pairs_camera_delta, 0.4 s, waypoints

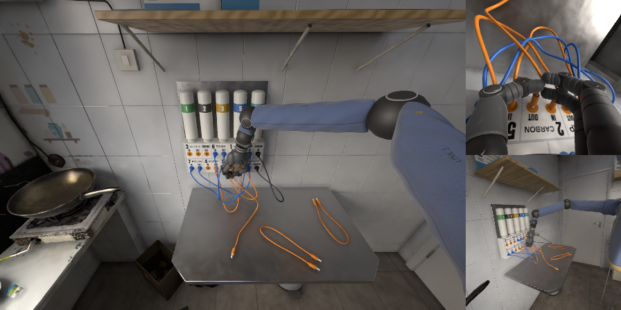R -4 110 918, -22 75 62, -94 -1 -33, 0, tips 0 -10 159, 15 7 160, -15 6 161. Base. Head 7 31. Camera 772, 0 -86 -51

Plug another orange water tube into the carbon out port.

position x=-1 y=-5 z=+7 rotation rx=-0.5 ry=-0.3 rz=+0.4 thumb thumb_x=+0 thumb_y=+3 thumb_z=-2 index index_x=+0 index_y=-3 index_z=-2 middle middle_x=+0 middle_y=-3 middle_z=-2 | base forward=+0 left=+0 turn_left=+0.0 | head pan=-0.1 tilt=+0.1
